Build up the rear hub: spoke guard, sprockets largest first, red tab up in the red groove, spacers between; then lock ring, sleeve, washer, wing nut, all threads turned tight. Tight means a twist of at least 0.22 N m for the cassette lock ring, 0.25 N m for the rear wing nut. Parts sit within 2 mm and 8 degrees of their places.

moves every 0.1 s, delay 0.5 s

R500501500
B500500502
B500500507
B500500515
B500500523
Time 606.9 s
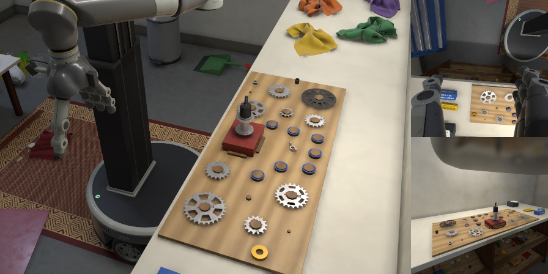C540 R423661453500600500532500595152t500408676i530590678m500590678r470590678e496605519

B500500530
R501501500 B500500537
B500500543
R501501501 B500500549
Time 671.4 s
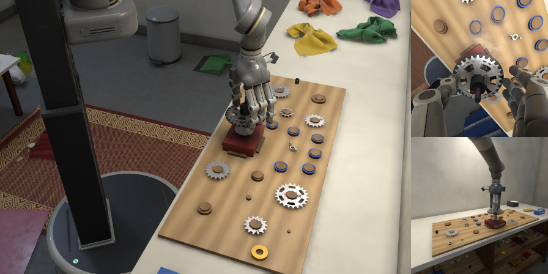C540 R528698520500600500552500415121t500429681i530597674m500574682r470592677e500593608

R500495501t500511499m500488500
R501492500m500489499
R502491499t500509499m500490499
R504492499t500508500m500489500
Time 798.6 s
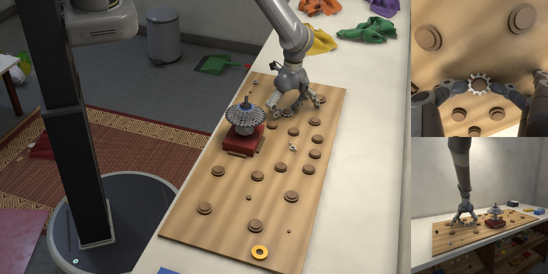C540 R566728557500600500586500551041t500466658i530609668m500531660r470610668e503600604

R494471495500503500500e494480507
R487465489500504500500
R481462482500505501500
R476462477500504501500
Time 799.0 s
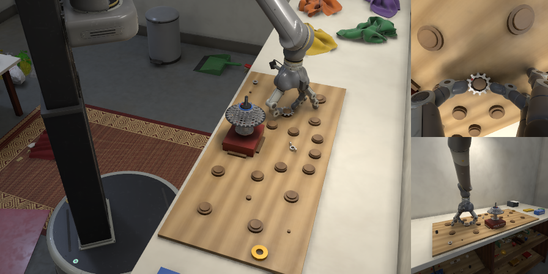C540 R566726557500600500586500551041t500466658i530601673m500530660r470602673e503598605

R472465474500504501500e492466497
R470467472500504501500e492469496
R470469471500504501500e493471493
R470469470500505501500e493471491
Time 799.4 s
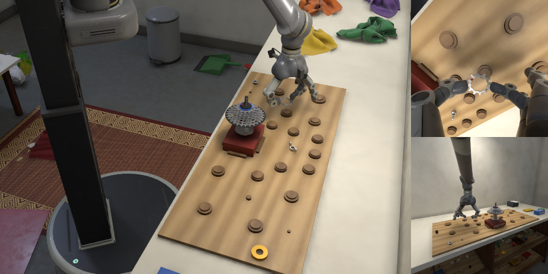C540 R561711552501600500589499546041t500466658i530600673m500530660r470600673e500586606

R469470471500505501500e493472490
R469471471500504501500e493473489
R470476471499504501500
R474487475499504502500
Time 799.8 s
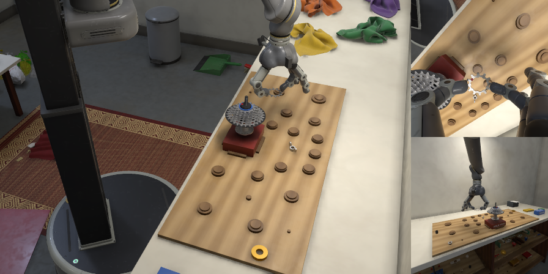C540 R548695540502600500591498541041t500466658i530600673m500530660r470600673e496572604

R479498480500505502500
R486512486500505501500
R491524491500504500500
R495527496e511518498
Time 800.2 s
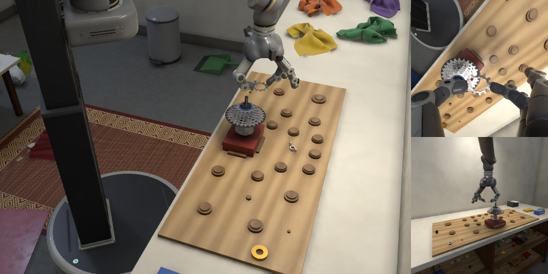C540 R534682527502600500594498534041t500466658i530600673m500530660r470600673e493560599

R499523499e509517501
R500513501e504508500
Re501501500
hold
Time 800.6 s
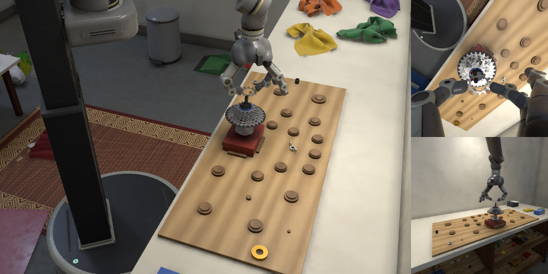C540 R527686520501600500596499528041t500466658i530600673m500530660r470600673e496560594

R500501501
R500502501
R500503501
R500504500500499501500
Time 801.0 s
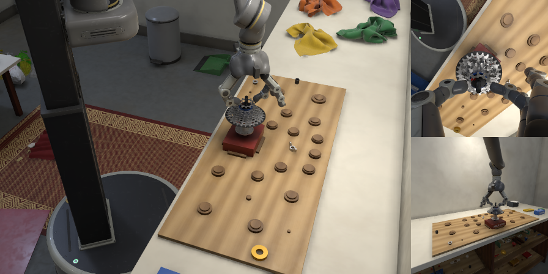C540 R527692520501600500596499528041t500466658i530600673m500530660r470600673e499565594

R500505500
R500505501
R500506501
R500506501
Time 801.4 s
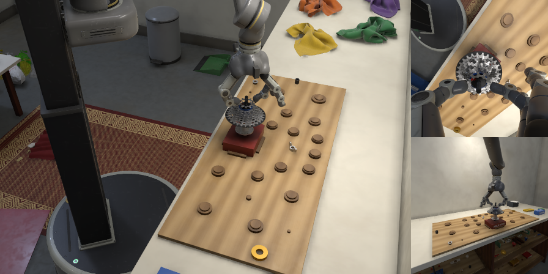C540 R527693520501600500596499528041t500466658i530600673m500530660r470600673e499565594

hold
hold
hold
Rt500502500m500496499
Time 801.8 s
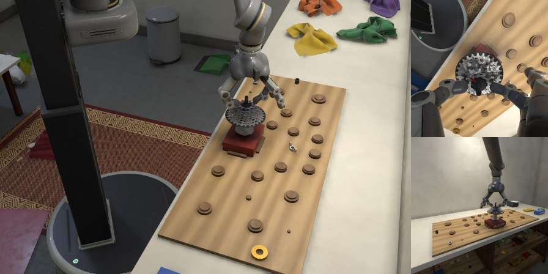C540 R527695520500600500596500528041t500466658i530600673m500530660r470600673e500567594

Rt500501500m500499500
R500499500t500499500m500501500
R500497500t500498500m500503500
R500495500t500496500m500504500
R500493499t500495502m500504502
R501493491t500497502i500509495m500503502r500509495
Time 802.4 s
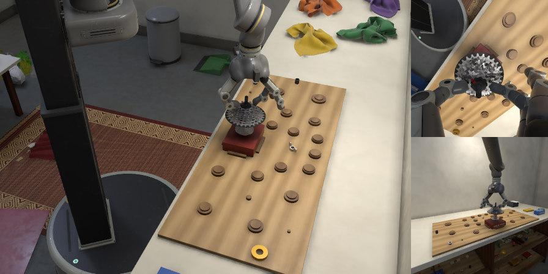C540 R527695520500600500596500529041t500466658i530600673m500530660r470600673e500567594

R501495480500501500500i500515491r500514491
R501502467500502500500i500516490r500516490
R501508457500502500500i500514490r500513491e517512468
R501512451500502500500t500501500i500511492r500509494e519519463
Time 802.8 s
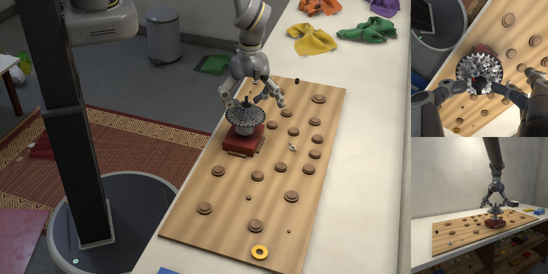C540 R527693520500600500596500529047t500463658i530600673m500533660r470600673e499565594

R501514450499502500500i500508494r500508494
R501516449499502499500i500505496r500506495
R501516449500502499500
R501515449500502500500e510522456
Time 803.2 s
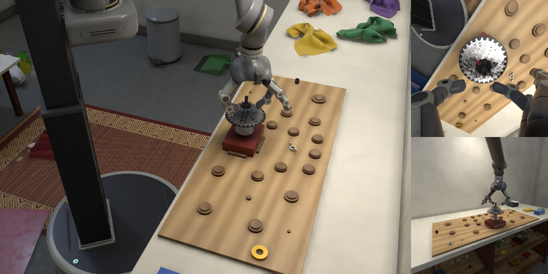C540 R527693506500600500596500527050t500462660i530616664m500535662r470616664e504567583

R501515449499502499500e507523458
R501516449499502499500e504523457
R501515450499502499500e501522456
R502515450499502499500e498523456
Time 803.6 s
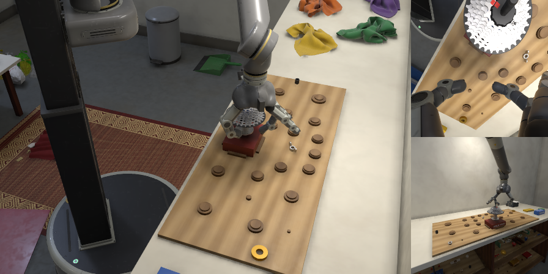C540 R528699483500600500597500524049t500462660i530625657m500535662r470624658e511576563

R503515451499502499500e495524455
R502515451499502499500e492527454
R502515452499502499500
R503515453498502499500
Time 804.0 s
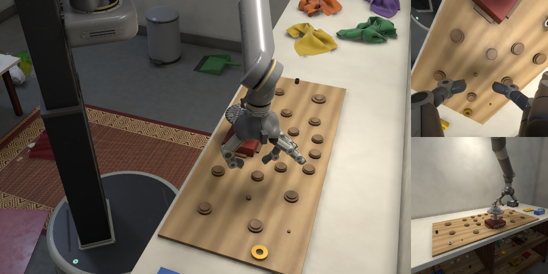C540 R528706460499600501598500521049t500462660i530625657m500535662r470624657e513587544

R504514454498502499500
R503516456499502499500
R501518460499502499500
R501518473
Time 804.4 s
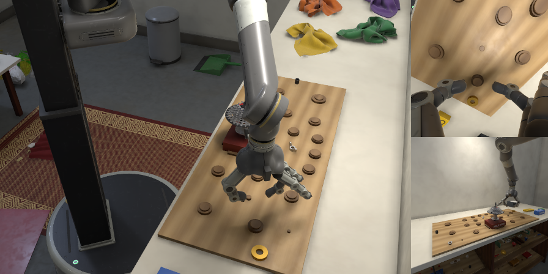C540 R528713436499600501598500517049t500462660i530625657m500535662r470624657e510598524

R502517487499501499500
R502510497
hold
R501500502
